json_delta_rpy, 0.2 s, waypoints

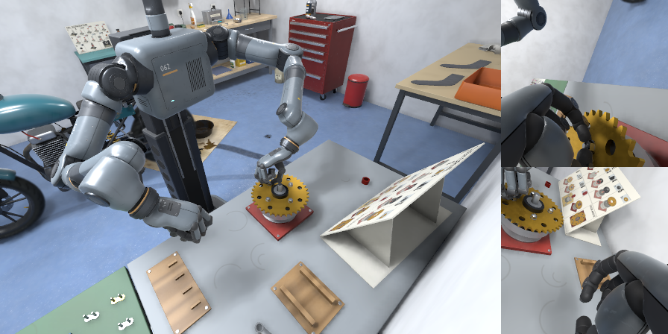R 520 -351 192, 0 0 -100, 77 64 0, 7, tips 17 30 108, 25 63 109, 6 44 74, -13 40 67. L 521 -41 104, 21 -33 -92, 66 74 -12, 1, tips 17 -31 108, 25 -54 110, 6 -45 63, -13 -42 57. Base. Camera 850 -486 668, -51 56 -66, 77 63 -6

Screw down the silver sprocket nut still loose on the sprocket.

{"right": {"position": {"x": 1.1, "y": -0.6, "z": -0.9}, "rotation": {"roll": 0.1, "pitch": 0.1, "yaw": 0.0}, "thumb": {"thumb_x": -0.1, "thumb_y": 0.1, "thumb_z": 0.0}, "index": {"index_x": -0.5, "index_y": 0.1, "index_z": 0.0}, "middle": {"middle_x": 0.0, "middle_y": 0.1, "middle_z": -0.3}, "ring": {"ring_x": 0.0, "ring_y": 0.0, "ring_z": 0.1}}, "left": {"position": {"x": 3.5, "y": -0.8, "z": -1.6}, "rotation": {"roll": 0.1, "pitch": -0.2, "yaw": -2.2}, "grip": 0.00, "thumb": {"thumb_x": 5.5, "thumb_y": -29.4, "thumb_z": -20.1}, "index": {"index_x": -2.0, "index_y": 26.5, "index_z": -24.5}, "middle": {"middle_x": 0.0, "middle_y": 0.0, "middle_z": -0.1}, "ring": {"ring_x": 0.2, "ring_y": 0.3, "ring_z": 0.2}}}
